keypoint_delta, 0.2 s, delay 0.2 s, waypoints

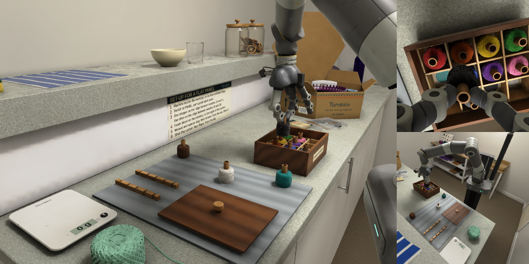R 287 277 1000, 5 100 5, 77 -7 63, 12, tips 0 -18 176, 30 108 169, 0 17 178, -30 108 169. Base. Camera 442, 0 31 95, 100 1 0

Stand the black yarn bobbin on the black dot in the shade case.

R552498507511499507493501493t500504499i500500500m500495498r500500500 B500500500
